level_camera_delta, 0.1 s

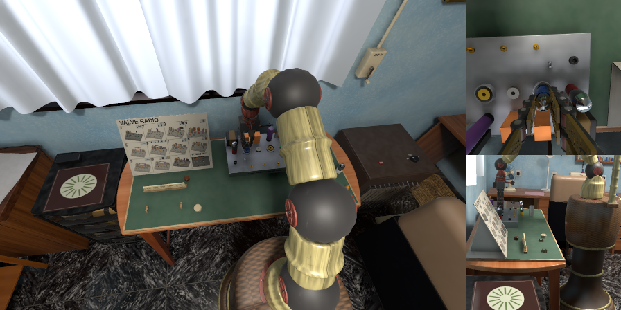R 76 826 654, 0 100 0, -99 0 -12, 23. Base. Camera 959, 0 82 57, 100 0 0

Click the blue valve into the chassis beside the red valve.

R501504500500500500492 B500500500
